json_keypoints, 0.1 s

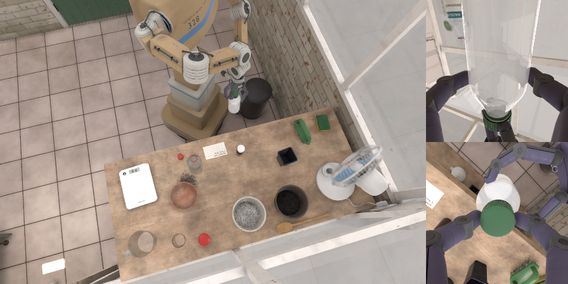R 406 -191 1142, 0 0 -100, 7 100 0, 30, tips 0 -23 145, 0 24 146. L 406 -184 1078, 32 -95 0, 95 32 0, 57, tips 0 38 146, 0 -35 145. Camera 608 -794 2291, -14 27 -95, 87 50 1
{"right": {"points": [406.0, -191.4, 1262.2, 404.4, -215.5, 1142.1, 408.1, -166.1, 1142.3], "thumb": [0.0, -22.7, 144.8], "index": [0.0, 23.5, 145.7]}, "left": {"points": [367.6, -70.6, 1077.8, 442.6, -171.9, 1077.6, 369.9, -196.6, 1077.5], "thumb": [0.0, 38.5, 145.6], "index": [0.0, -34.9, 144.6]}}

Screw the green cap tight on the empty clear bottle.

{"right": {"points": [406.1, -191.7, 1262.3, 404.5, -208.7, 1142.3, 407.9, -174.4, 1142.3], "thumb": [0.0, 2.3, 133.6], "index": [0.0, -13.2, 126.8]}, "left": {"points": [366.6, -70.9, 1077.3, 437.1, -172.8, 1076.8, 378.7, -194.3, 1076.9], "thumb": [0.0, 4.1, 134.4], "index": [0.0, 12.7, 124.8]}}
